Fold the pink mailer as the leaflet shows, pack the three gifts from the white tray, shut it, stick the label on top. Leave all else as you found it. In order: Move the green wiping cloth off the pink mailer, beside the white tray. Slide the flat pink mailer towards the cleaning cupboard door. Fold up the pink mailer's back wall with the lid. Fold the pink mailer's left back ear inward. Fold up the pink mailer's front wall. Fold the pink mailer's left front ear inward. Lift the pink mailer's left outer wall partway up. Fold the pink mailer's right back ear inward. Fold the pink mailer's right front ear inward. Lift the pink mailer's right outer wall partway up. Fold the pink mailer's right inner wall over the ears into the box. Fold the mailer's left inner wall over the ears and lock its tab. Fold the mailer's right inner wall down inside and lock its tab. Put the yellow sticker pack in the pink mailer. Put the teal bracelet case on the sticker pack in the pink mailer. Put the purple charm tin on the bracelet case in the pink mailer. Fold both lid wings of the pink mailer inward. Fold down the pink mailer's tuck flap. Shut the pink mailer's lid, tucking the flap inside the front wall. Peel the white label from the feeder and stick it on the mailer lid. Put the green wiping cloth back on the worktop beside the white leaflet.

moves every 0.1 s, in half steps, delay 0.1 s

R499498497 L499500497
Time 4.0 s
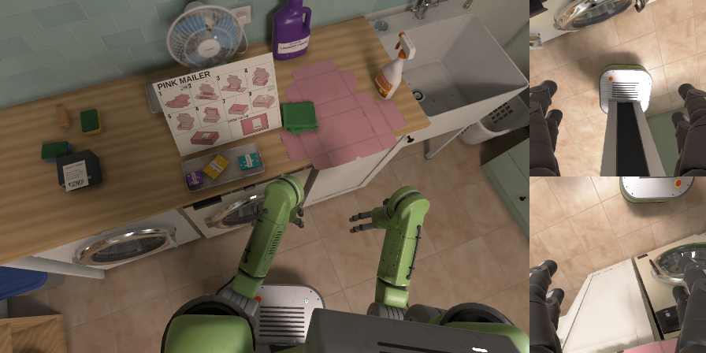C568 R601752311500600500400500503126t518426647i518574647m482574647r482426647e586710238 L519737313500600500600500497126t518574647i518426647m482426647r482574647e490699246

R513500498502496494500t500506500i500494500m500494500r500506500 L491508497501498504500
R537504498503490484500t500512500i500489500m500489500r500511500 L476522496504494514500
R564504499502484475500t500511500i500489500m500489500r500511500 L457540495507490524500
R585502500502476465500t500502501i500495501m500495501r500505501 L444556497508488531500
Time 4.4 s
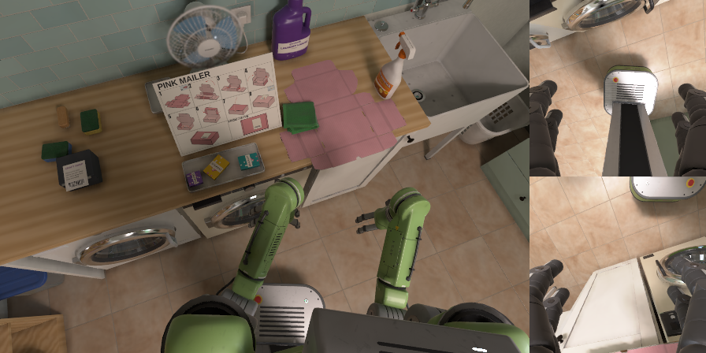C568 R607752311508600501400508498114t518435647i518565647m482565647r482435647e585710238 L516741313493600501600507500126t518574647i518426647m482426647r482574647e489700245

R599500501502472458500t500513502i500479503m500479503r500521503 L434564500515486537500
R607494504501468454500t500499499i500498499m500498499r500502499 L427566504520486541500
R609486504498466451500t500499498 L425566508526492541500
R609476504495466447500t500500499i500499499m500499499r500501499 L425564514533496539500
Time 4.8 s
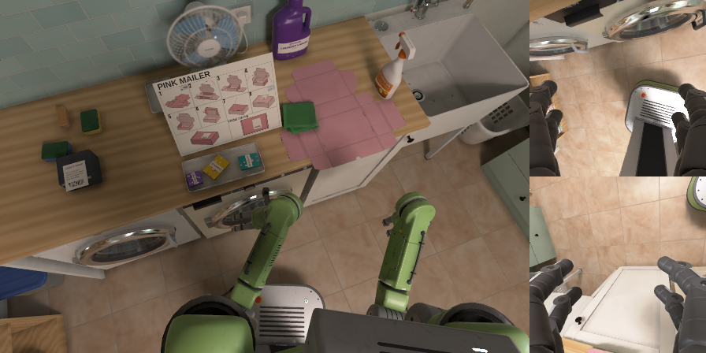C568 R630752312536593507410537476097t518441648i518554648m482554648r482446648e585713237 L500755314466593510594533513126t518574647i518426647m482426647r482574647e487708240

R606466506492464444500t500500499i500504499m500504499r500496499 L435558522541502535500
R601456508488462443500 L450550527545510529500
R595448512485460440500t500498500 L472542532546520519500
R590438517482458436500 L491536537548526508500
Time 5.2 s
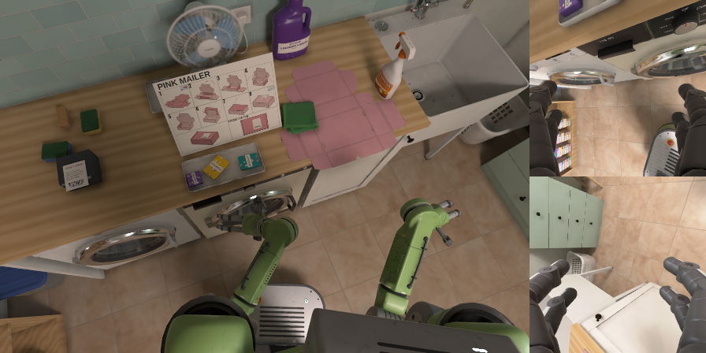C568 R653743314567573515441564451103t518440646i518559647m482559647r482441647e585715235 L487767320446576537584549522126t518574647i518426647m482426647r482574647e482717232

R577432521478456435500 L514528539545532499500
R565426525477454433500 L535522538539538491500
R547422529473456431500 L557512537535540485500
R529424533471458432500 L573500540533540480500
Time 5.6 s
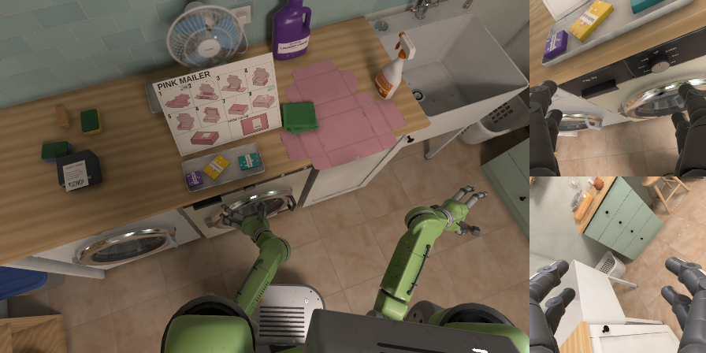C568 R670728320586539532495570429105t518439647i518560647m482560647r482440647e584717232 L492772330461560570590541515126t518574647i518426647m482426647r482574647e476721223

R513432536472460435500 L578492536527540478500
R501440534474464442500 L577490527521540478500
R492454529477470452500 L565490519515534482500
R488468521485478465500 L547492510509524486500
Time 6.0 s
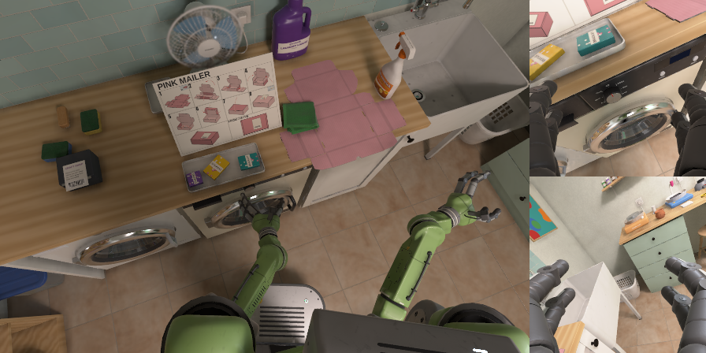C568 R672713328586509551542545421105t518439647i518560647m482560647r482440647e582718230 L509771337491550586596526495126t518574647i518426647m482426647r482574647e474722220

R490482511490488480500 L528494504505514491500
R497492503
R500496500501498498500 L503498499
L500500500500502500500
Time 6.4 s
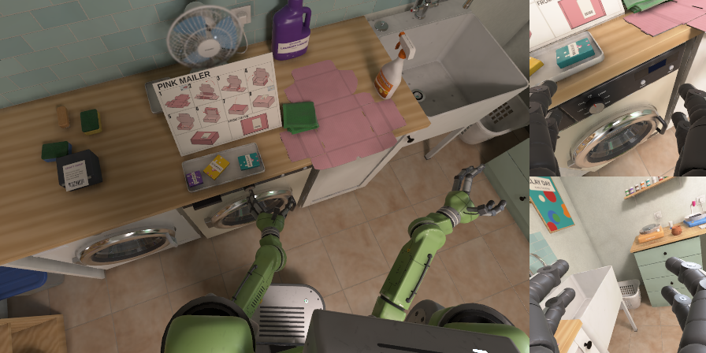C568 R671709331582501557554533422105t518439647i518560647m482560647r482440647e581718229 L514770338501547588597522488126t518574647i518426647m482426647r482574647e474722219

hold
R498500499
hold
hold
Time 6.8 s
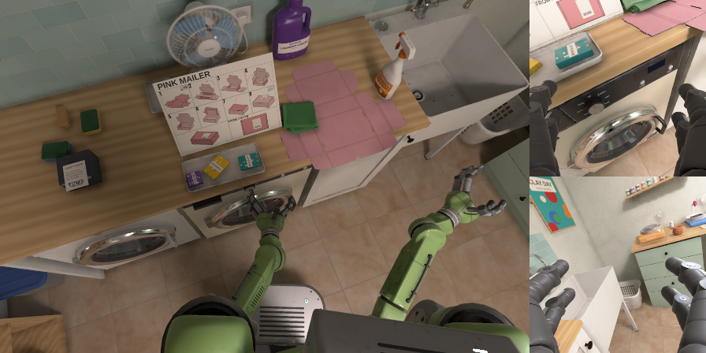C568 R671709331582501558554534423105t518439647i518560647m482560647r482440647e581719229 L514770338501547588597522487126t518574647i518426647m482426647r482574647e475722219

hold
hold
R499496497
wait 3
R501500498 L503496499501500498500
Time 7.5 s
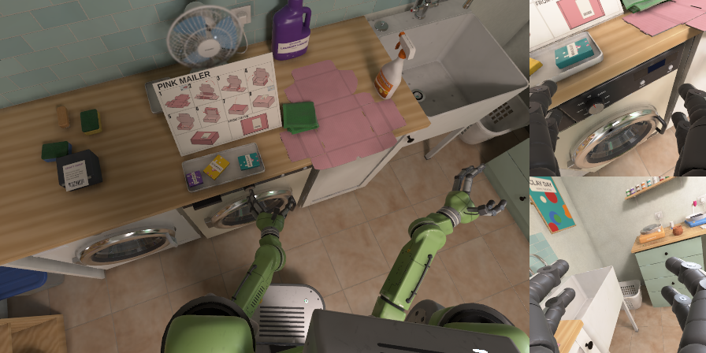C568 R671709331582501558554534423105t518439647i518560647m482560647r482440647e581718229 L514770338501547588597522487126t518574647i518426647m482426647r482574647e475722219

L512490502506504496500
L527478507512510489500
L545466512517516483500
L560452511521522476500
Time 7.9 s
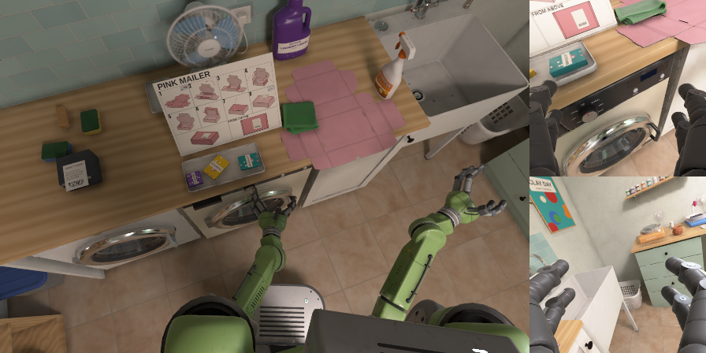C568 R671709331582501558554534423105t518439647i518560647m482560647r482440647e581718229 L519766340508541591597517483126t518574647i518426647m482426647r482574647e474722219

L575442503523530470500e500498500
L587438493523536466500e500496500
L595436478521542465500e500500500
L593438465519546464500
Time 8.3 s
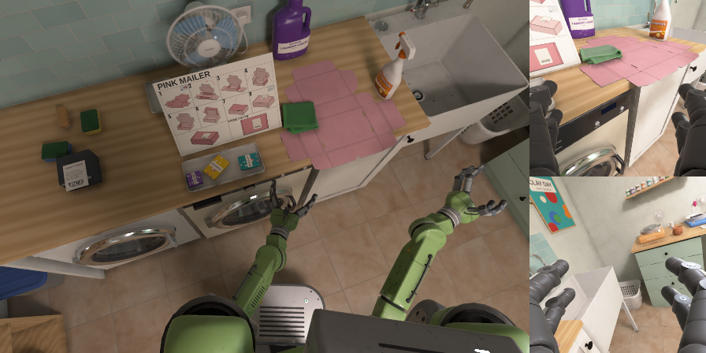C568 R671709331582501558554534423105t518439647i518560647m482560647r482440647e581718229 L537753340536522591593499463126t518574647i518426647m482426647r482574647e474722219

L589442453514548467500
L579452445510548472500e503494499
R499498497 L565462442506544477500e501500498
L550474448502536484500e501502498
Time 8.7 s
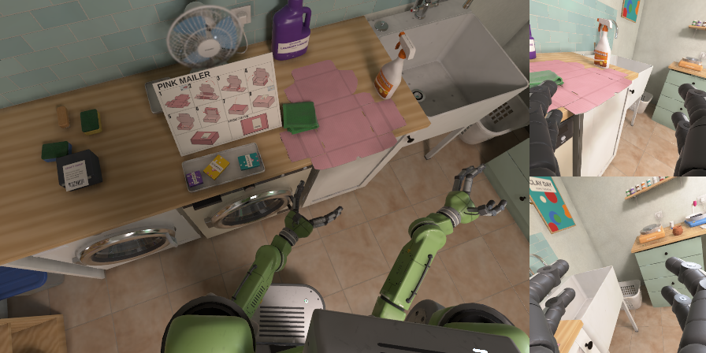C568 R671709331582501558554534423105t518439647i518560647m482560647r482440647e581719229 L556741329567502574573485434126t518574647i518426647m482426647r482574647e474722219

Re500492500 L535482459502528488500e500502500
L519490475500516494500e502502501
L506496489501508498500
hold
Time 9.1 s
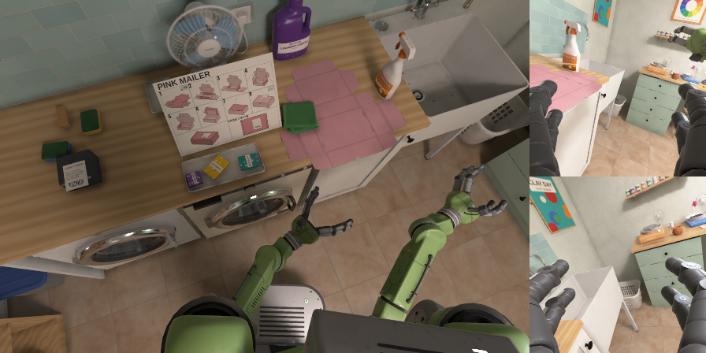C568 R671709331582501558554534423105t518439647i518560647m482560647r482440647e581718229 L563738322578497562560480423126t518574647i518426647m482426647r482574647e474723219

hold
hold
R497496501
R493488508498496493500
R483476519494486481500
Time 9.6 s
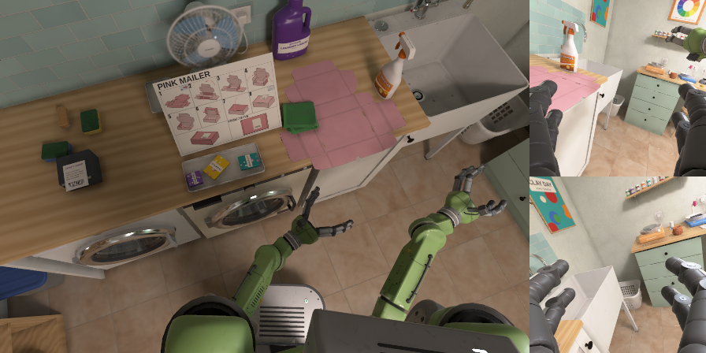C568 R671709331582501558554534423105t518439647i518560647m482560647r482440647e581718229 L563738322579496561560481422126t518574647i518426647m482426647r482574647e475723219

R467462533492478469500
R452452545489470460500
R435446551488464451500
R418448552486460444500
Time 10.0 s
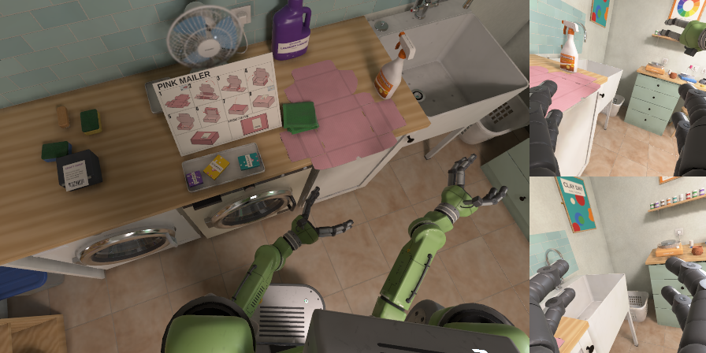C568 R664701339571489570570516431105t518439647i518560647m482560647r482440647e581718229 L563738322579496561560481422126t518574647i518426647m482426647r482574647e475723219

R406454550487460440500
R401466541487460440500
R402476531488462443500e500504500
R412488522492466451500e500500500
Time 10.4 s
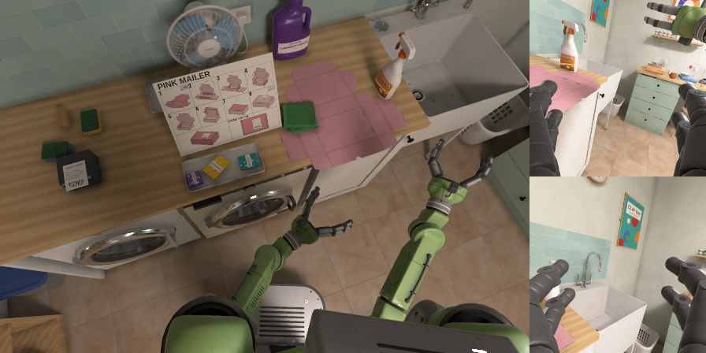C568 R644691350540473588585475454105t518439647i518560647m482560647r482440647e581718229 L563738322579496561560481422126t518574647i518426647m482426647r482574647e475723219

R430494513494474462500e499500502
R454498505496482475500
R477500500498490487500
hold
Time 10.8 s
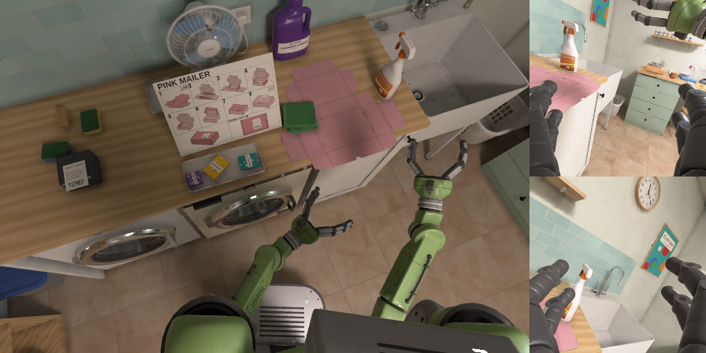C568 R628689354514470594581449472105t518439647i518560647m482560647r482440647e581718228 L563738322579496561560481422126t518574647i518426647m482426647r482574647e475723219

hold
hold
hold
R478498509496494486500 L485504518511506506500
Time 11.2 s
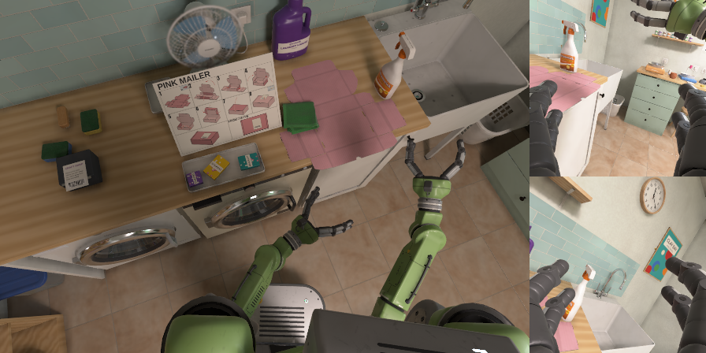C568 R627689354512470595581447473105t518439647i518560647m482560647r482440647e581719228 L563738322579496561560481422126t518574647i518426647m482426647r482574647e475723219

R452498521494488470500 L470510538524514517500
R429504532490484456500 L454526554529524533500
R414512540488480445500 L440542555528532548500
R404524543485476435500 L434546549522536559500
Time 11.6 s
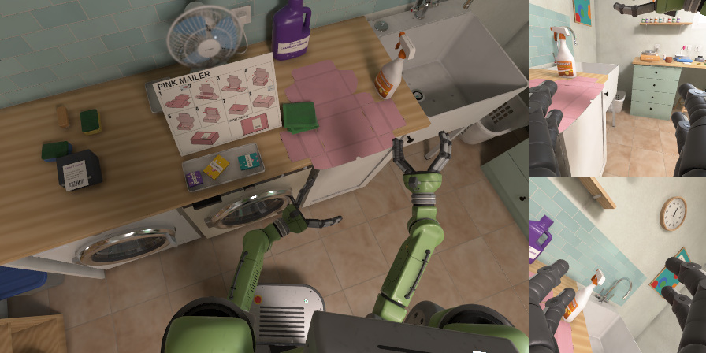C568 R615690359496474597567427483105t518439647i518560647m482560647r482440647e582719230 L556742330587501550550505413126t518574647i518426647m482426647r482574647e482724224

R401536541481474428500 L434542538515536565500
R405548534478474424500 L430532530508530567500
R412556528477474422500 L424518524504526567500
R426562518477476420500 L418504522502520566500
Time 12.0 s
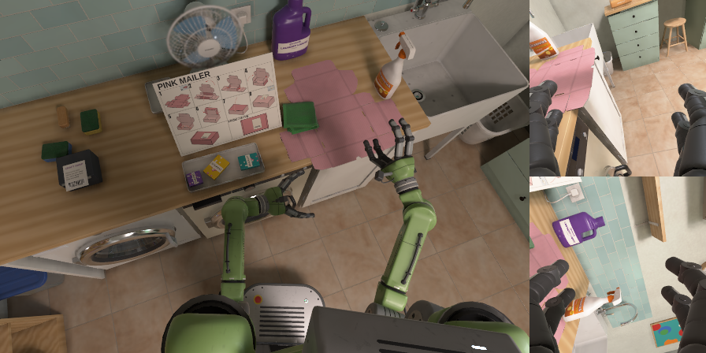C568 R594700368470498595520402504105t518439647i518560647m482560647r482440647e585718237 L540751338587538530519530407126t518574647i518426647m482426647r482574647e486723240

R440564513478478418500 L411490524502516566500
R456564504478478418500 L405474524500510566500
R470562496477480420500e500480523 L401460522501506564500e498484529
R482556485477482420500 L402448519500502561500
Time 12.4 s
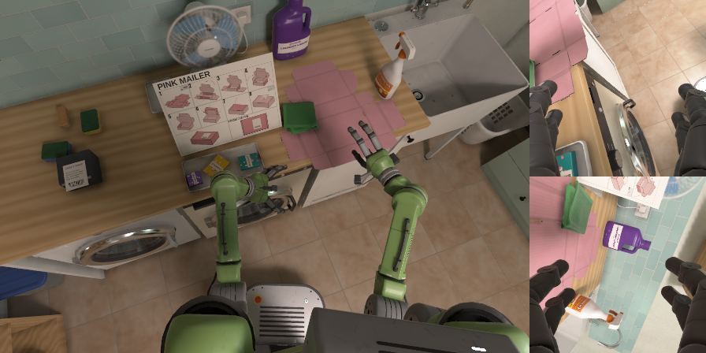C568 R582715370465534587459411518105t518439647i518560647m482560647r482440647e587715243 L519750343562575523493534406126t518574647i518426647m482426647r482574647e485718252

R491546471477482420500 L404438515497500556500
R498534453477480420500 L408430508499496551500
R501522437479476421500 L414424504500494547500
R501512424481474428500 L424426499500492542500
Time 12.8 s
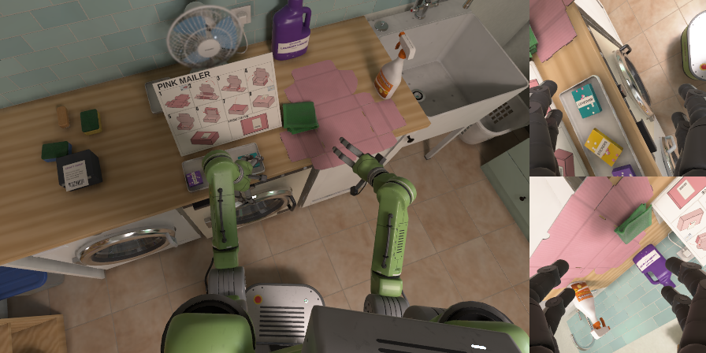C568 R580726363483564575413455519105t518439647i518560647m482560647r482440647e586712244 L496737347527593523483528406126t518574647i518426647m482426647r482574647e484712261

R500502422481474438500 L436432496500492536500
R500496434486478455500e499496485 L455446495501494526500e502462507
R500496453489484471500e500506494 L474462495500496517500e503468499
R500498475495492485500 L491482497499498508500
